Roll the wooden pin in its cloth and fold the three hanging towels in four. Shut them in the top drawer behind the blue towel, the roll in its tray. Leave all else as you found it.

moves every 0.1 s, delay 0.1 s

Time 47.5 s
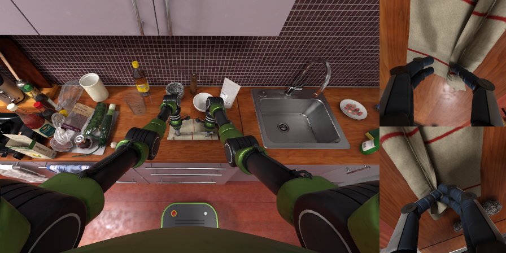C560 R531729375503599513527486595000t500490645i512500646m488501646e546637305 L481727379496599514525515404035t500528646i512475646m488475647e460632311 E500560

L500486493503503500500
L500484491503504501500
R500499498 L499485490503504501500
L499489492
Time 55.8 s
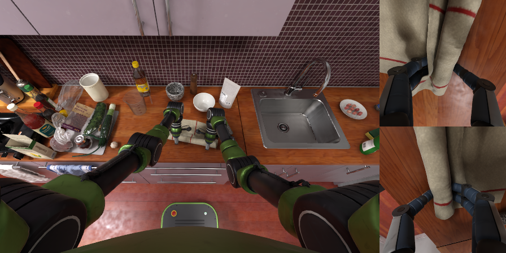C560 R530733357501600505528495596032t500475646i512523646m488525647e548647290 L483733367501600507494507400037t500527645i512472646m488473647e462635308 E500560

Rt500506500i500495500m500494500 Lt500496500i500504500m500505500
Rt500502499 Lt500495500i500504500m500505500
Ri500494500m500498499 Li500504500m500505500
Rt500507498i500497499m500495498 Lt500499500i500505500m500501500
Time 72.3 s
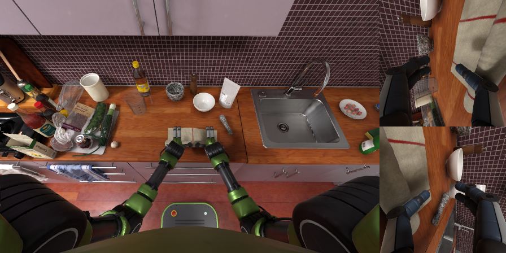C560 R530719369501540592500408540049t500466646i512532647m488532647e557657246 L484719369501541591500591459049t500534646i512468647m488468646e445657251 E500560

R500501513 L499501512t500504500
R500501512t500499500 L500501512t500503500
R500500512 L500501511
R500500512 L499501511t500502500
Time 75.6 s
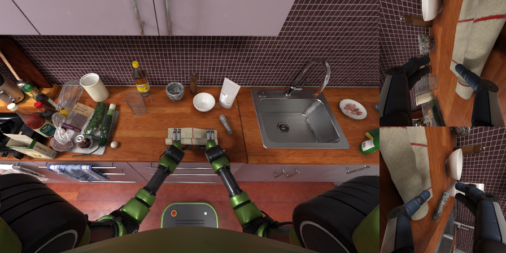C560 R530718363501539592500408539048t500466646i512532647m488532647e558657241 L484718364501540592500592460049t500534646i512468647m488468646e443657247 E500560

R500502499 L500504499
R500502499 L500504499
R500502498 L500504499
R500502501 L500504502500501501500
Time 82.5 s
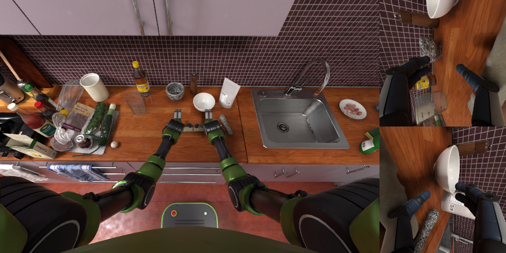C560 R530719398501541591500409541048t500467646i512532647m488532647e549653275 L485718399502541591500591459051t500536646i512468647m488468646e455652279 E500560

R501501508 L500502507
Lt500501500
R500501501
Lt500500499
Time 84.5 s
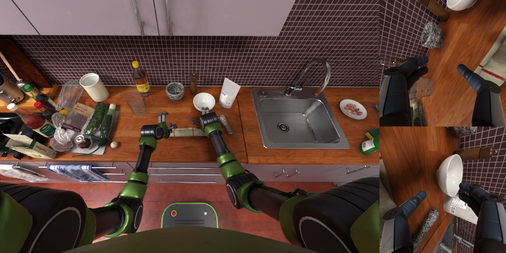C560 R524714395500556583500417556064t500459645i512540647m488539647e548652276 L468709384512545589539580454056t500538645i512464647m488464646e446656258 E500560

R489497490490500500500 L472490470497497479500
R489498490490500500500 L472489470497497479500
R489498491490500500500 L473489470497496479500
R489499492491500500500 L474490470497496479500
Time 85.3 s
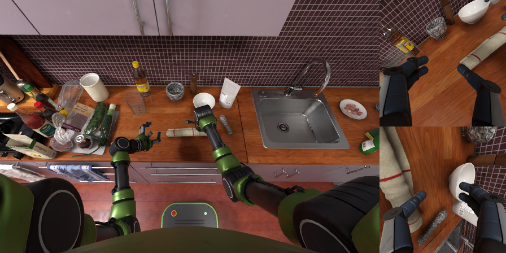C560 R517714389500572569501431572064t500459645i512540647m488539647e545650281 L451702364526543586575548454056t500537645i512464647m488464646e447657243 E500560

R488502493490500500500 L488493470497496479500
R488501494491500500500 L488494470496496479500
R488502493491500500500 L489494469496496479500
R488502494491500500500 L489494469496497479500
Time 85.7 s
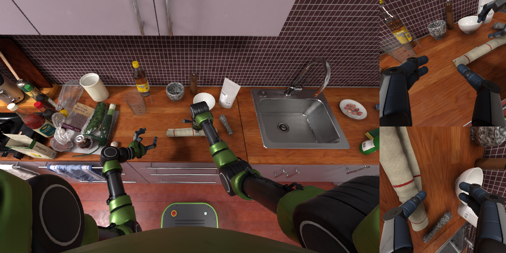C560 R512714387501580561501439580064t500459645i512540647m488539647e542648286 L446700354533540586586526455056t500537645i512464647m488464646e451656239 E500560

R488503494490500500500 L489494469497497479500
R487502494490500500500 L489493469497497479500
R487502494491500500500 L489493470497496480500
R489501495492500500500 L491494474498497483500
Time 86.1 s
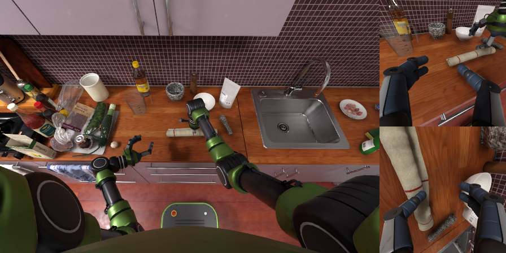C560 R508716385501586551501449586064t500459645i512540647m488539647e539645291 L442698344539535585591502458056t500537645i512464647m488464646e455656237 E500560

R492501496494500500500 L493496480498498486500
L496497487
R499500498 L498498494499499496500
L500499497
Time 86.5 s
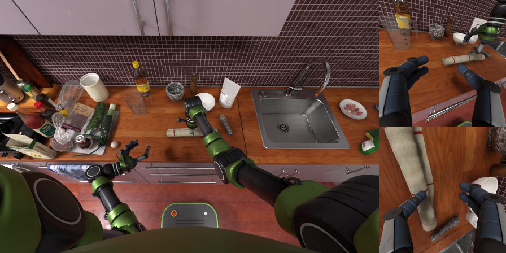C560 R505716384501589546501454589064t500459645i512540647m488539647e537642295 L440697338541531586591487461056t500537645i512464647m488464646e457655237 E500560

hold
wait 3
L501500500
hold
hold
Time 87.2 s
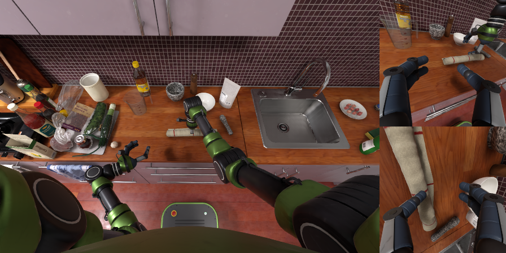C560 R505716384501589545501455589064t500459645i512540647m488539647e537642295 L440697338541531586591486461056t500537645i512464647m488464646e458655237 E500560

L501500499
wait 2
R501501495498499500500
R501502490497499500500
R501505484494499501500
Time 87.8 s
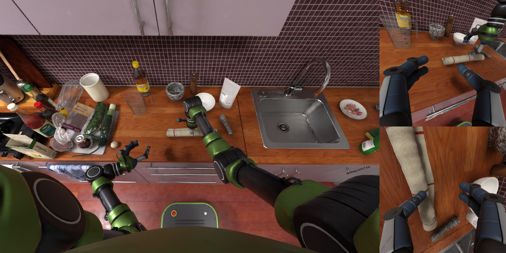C560 R505717383501590545500455590064t500459645i512540647m488539647e537642295 L440697338541531586591486461056t500537645i512464647m488464646e458655237 E500560

R500508479493499501500
R500510481494499500500
R500512485495499500500
R501514491
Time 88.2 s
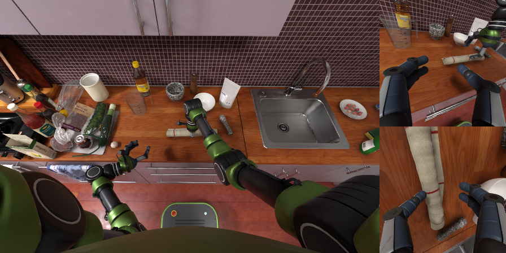C560 R505720377500593538499462593064t500459645i512540647m488539647e537643294 L440697338541531586591486461056t500537645i512464647m488464646e458655237 E500560

R501515495498500500500
R501514497498500500500
R500514497
R500514498
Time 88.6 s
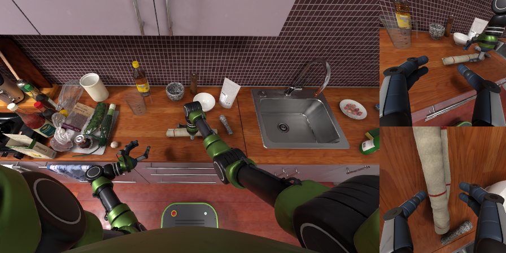C560 R505725376500594535499465594064t500459645i512540647m488539647e537643295 L440697338541531586591486461056t500537645i512464647m488464646e458655237 E500560

R501514497499500500500
R501511498
R501509498499500500500
hold
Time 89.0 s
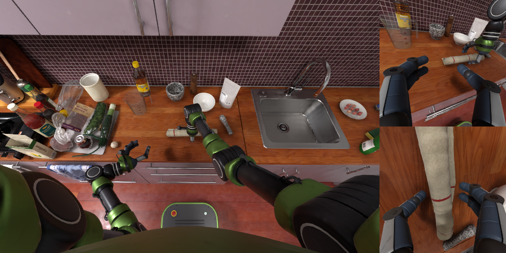C560 R505729375500594534499466594064t500459645i512540647m488539647e536641297 L440697338541531586591486461056t500537645i512464647m488464646e458655237 E500560

hold
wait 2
Rt500505500i500495500m500495500
hold
Rt500505500i500495500m500495500
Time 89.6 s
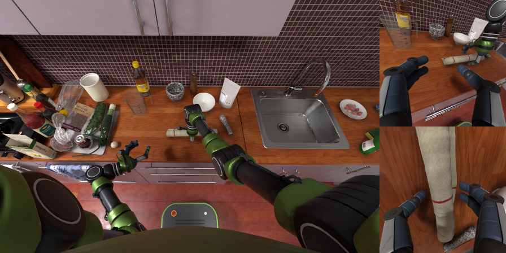C560 R505730375500594534499466594062t500460645i512539647m488539647e536640298 L440697338541531586591486461056t500537645i512464647m488464646e458655237 E500560

Rt500505500i500495500m500495500
Rt500505500i500495500m500495500
Rt500505500i500495500m500495500
Rt500505500i500495500m500494500
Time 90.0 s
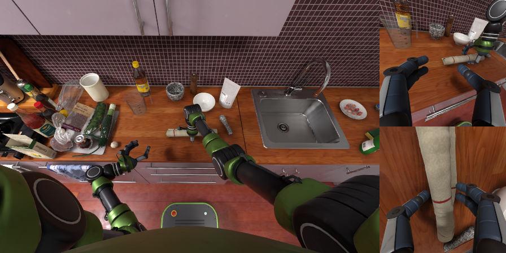C560 R505730375500594534499466594049t500466645i512533647m488532647e536640298 L440697338541531586591486461056t500537645i512464647m488464646e458655237 E500560

Rt500505500i500494500m500494500
Rt500505500i500494500m500494500
Rt500505500i500494500m500494500
Rt500505500i500494500m500494500
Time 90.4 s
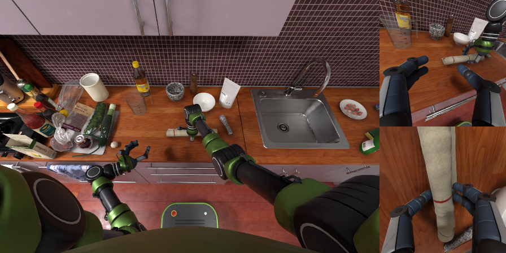C560 R505730375500594534499466594037t500472645i512526647m488526647e536640298 L440697338541531586591486461056t500537645i512464647m488464646e458655237 E500560

Rt500505500i500494500m500494500
Rt500501499i500493499m500493499
Rt500501499i500493499m500492499
Ri500492499m500497499
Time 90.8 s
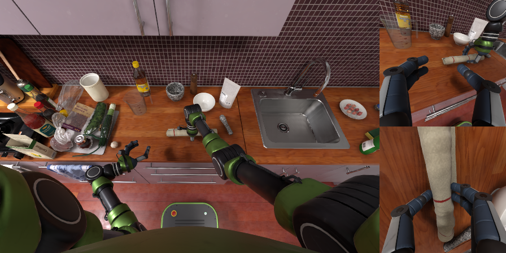C560 R505730375500594534499466594034t500471646i512523648m488523648e536640298 L440697338541531586591486461056t500537645i512464647m488464646e458655237 E500560

Rt500501500
Rt500504499i500495498m500495498
Rt500512497i500490497m500489497
Rt500519494i500485495m500484495
Rt500522493i500483494m500482494
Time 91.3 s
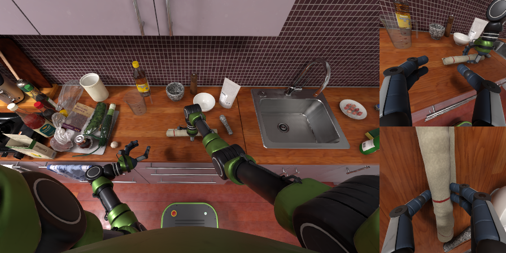C560 R505730375500594534499466594034t500470646i512521647m488521647e536640298 L440697338541531586591486461056t500537645i512464647m488464646e458655237 E500560

hold
hold
R500501499
hold
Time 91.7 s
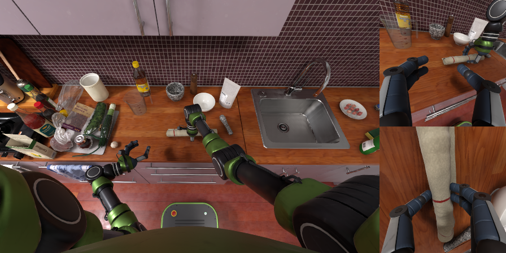C560 R505730375500594534499466594033t500471645i512521647m488521647e536640298 L440697338541531586591486461056t500537645i512464647m488464646e458655237 E500560

hold
R501502499
hold
R501503499
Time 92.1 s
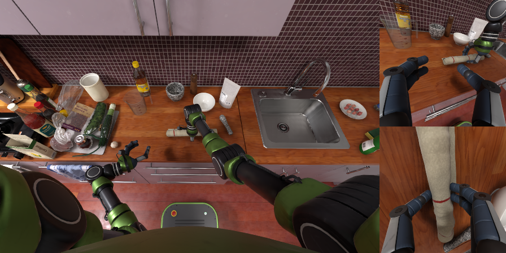C560 R505730375500594534499466594033t500471645i512521647m488521647e536640298 L440697338541531586591486461056t500537645i512464647m488464646e457655237 E500560

hold
hold
R501503499m500482494
hold
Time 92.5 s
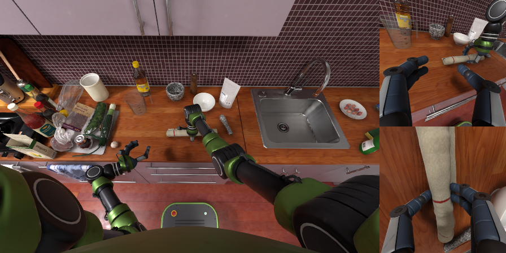C560 R505731376500594534499466594033t500471645i512521647m488522647e536640299 L440697338541531586591486461056t500537645i512464647m488464646e457655238 E500560

hold
hold
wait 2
R500500498
R501497498
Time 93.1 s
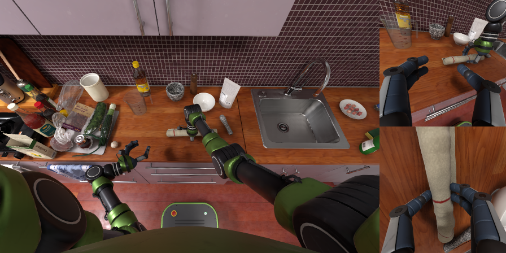C560 R505731376500594534499466594033t500471645i512521647m488522647e536640299 L440697338541531586591486461056t500537645i512464647m488464646e457655238 E500560

R500491498
R501486497
R500482497
R501480497
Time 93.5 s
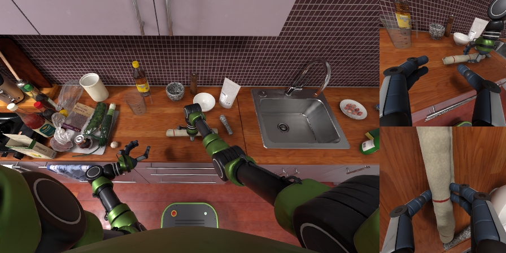C560 R505728374500594534499466594032t500471645i512521647m488521647e536641297 L440697338541531586591486461056t500537645i512464647m488464646e458655237 E500560

R503478495502501500500
R505477493504502500500
R507476491506504500500
R509477489507505500500
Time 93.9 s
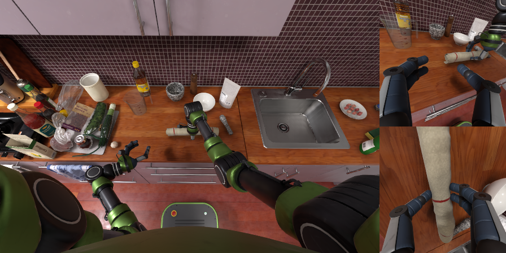C560 R506721373500593536500464593032t500471645i512521647m488521647e538644292 L440697338541531586591486461056t500537645i512464647m488464646e458655237 E500560

R509479489507505500500
R508484490
R505489493503502500500
hold
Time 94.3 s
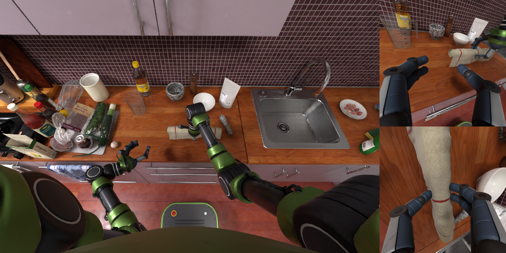C560 R509715370502591542505458590032t500471645i512521647m488521647e541649284 L440697338541531586591486461056t500537645i512464647m488464646e457655237 E500560

hold
hold
hold
R500499499
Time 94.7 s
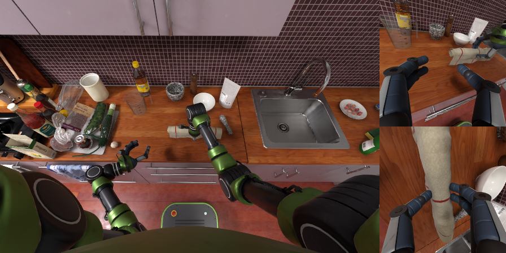C560 R509714370502590543505457590032t500471645i512520647m488521647e542650282 L440697338541531586591486461056t500537645i512464647m488464646e457655237 E500560

hold
hold
hold
hold
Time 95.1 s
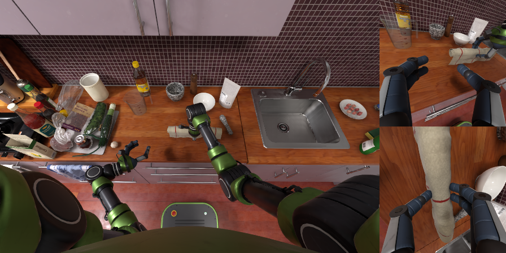C560 R509714370502590543505457590032t500471645i512520647m488521647e542650282 L440697338541531586591486461056t500537645i512464647m488464646e457655237 E500560

hold
hold
hold
hold
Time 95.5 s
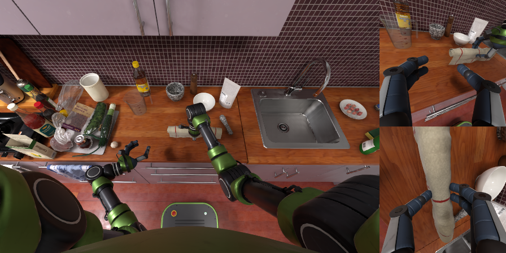C560 R509714370502590543505457590032t500471645i512520647m488521647e542650282 L440697338541531586591486461056t500537645i512464647m488464646e458655237 E500560

hold
hold
hold
hold
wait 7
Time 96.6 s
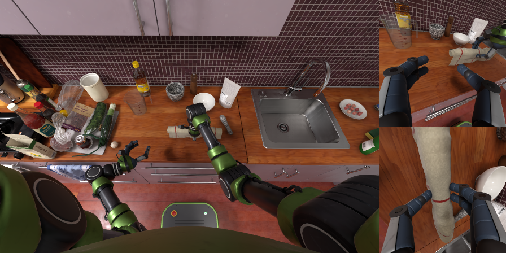C560 R509714370502590543505457590032t500471645i512520647m488521647e542650282 L440697338541531586591486461056t500537645i512464647m488464646e457655237 E500560

hold
hold
hold
hold
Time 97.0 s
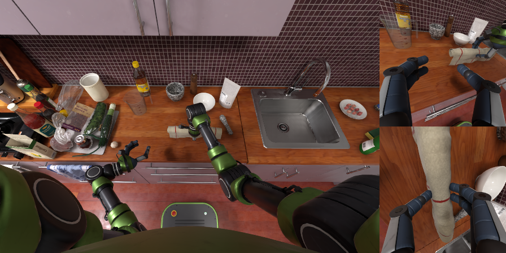C560 R509714370502590543505457590032t500471645i512520647m488521647e542650282 L440697338541531586591486461056t500537645i512464647m488464646e457655237 E500560

hold
hold
hold
hold
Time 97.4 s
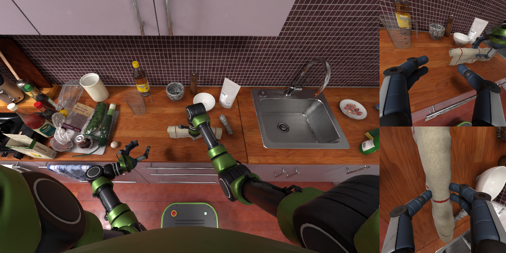C560 R509714370502590543505457590032t500471645i512520647m488520647e542650282 L440697338541531586591486461056t500537645i512464647m488464646e457655237 E500560

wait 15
R509498499501503500500
R519497498501507500500
R532495497500513500500
R542493495500518500500
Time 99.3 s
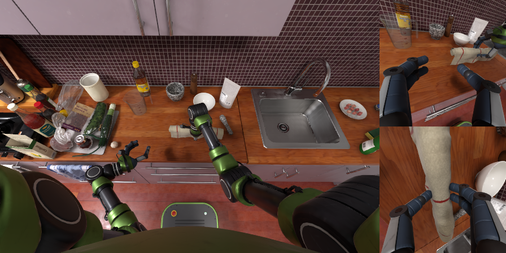C560 R512713370504590544510456589032t500472645i512520647m488520647e543650281 L440697338541531586591486461056t500537645i512464647m488464646e458655237 E500560

R548492495500520500500
R551492495500521500500
R551492495501522500500
R551492495501522500500
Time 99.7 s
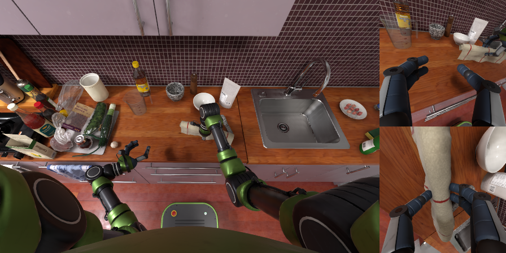C560 R528711369514590541530456585031t500472645i512520647m488520647e547652277 L440697338541531586591486461056t500537645i512464647m488464646e457655237 E500560

R551492495500522499500
R551492496500521499500
R551493497500521499500
R551494498500521500500
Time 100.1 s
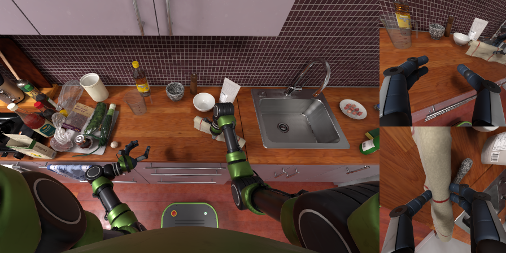C560 R546709367524590537550456575031t500472645i512520647m488520647e552653274 L440697338541531586591486461056t500537645i512464647m488464646e457655237 E500560

R549496500500522501500
R547498501500522501500
R546500503500522501500
R546501504499521501500
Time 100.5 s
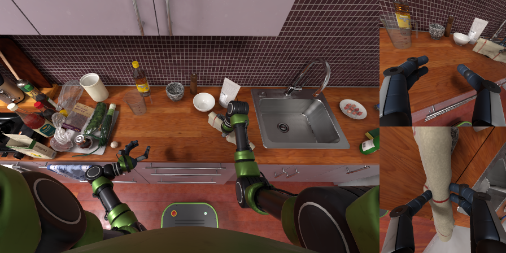C560 R562708367532590529568457560031t500472645i512520647m488520647e555653275 L440697338541531586591486461056t500537645i512464647m488464646e457655237 E500560

R546502504499521501500
R546503504499521502500
R546502504500521502500
R546502504500521502500i500484494
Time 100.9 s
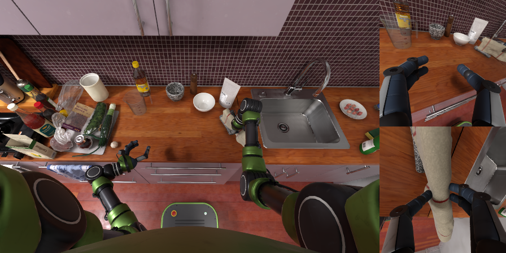C560 R578709368536591520581459541030t500472645i512519647m488519647e559652279 L440697338541531586591486461056t500537645i512464647m488464646e457655237 E500560

R546502505499521501500
R545503504499522501500
R545503505499522501500
R543504504500521502500
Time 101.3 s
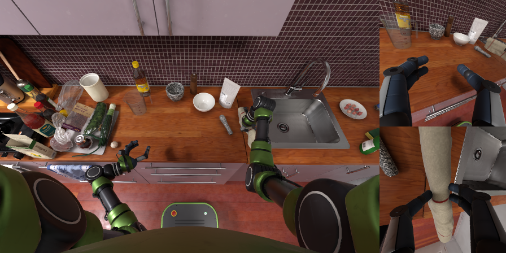C560 R595711370538592508591461517030t500472645i512519647m488519647e566649286 L439697338541531586591486461056t500537645i512464647m488464646e457655237 E500560

R534509504500517502500
R523515503500513503500
R509520502500509503500
R498521500500506503500
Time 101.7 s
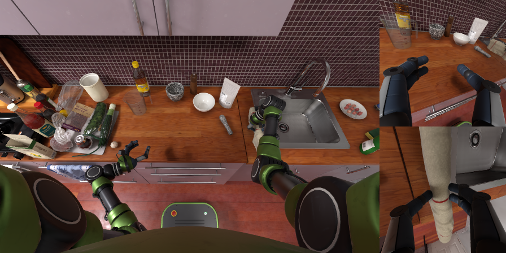C560 R605716371536593501593464501030t500472645i512519647m488519647e571646290 L439697338541531586591487461056t500537645i512464647m488464646e457655237 E500560

R491518500
R487515500
R486512499
R485511499
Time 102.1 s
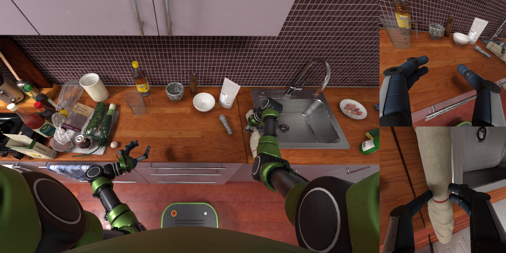C560 R601722372534594500594466499029t500472645i512519646m488519647e571645291 L439697338541531586591486461056t500537645i512464647m488464646e457655237 E500560

R485511499
R485511499
R485511499
R486510499
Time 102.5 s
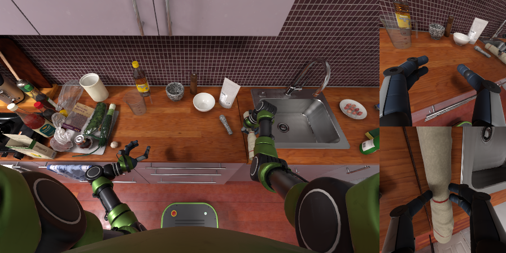C560 R597725372534594500594466499029t500472645i512519646m488519647e569645291 L439697338541531586591486461056t500537645i512464647m488464646e457655237 E500560

R488508499
R490506499
R494503499
hold
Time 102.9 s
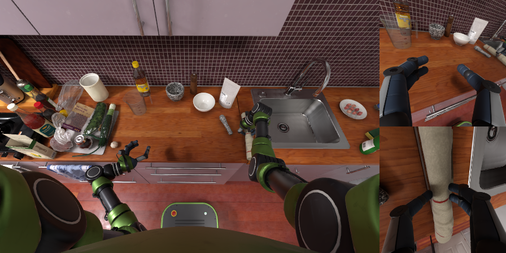C560 R593729372534594500594466499029t500472645i512519646m488519647e568646291 L439697338541531586591486461056t500537645i512464647m488464646e457655237 E500560

hold
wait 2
R499500499
R499501499
R498503499
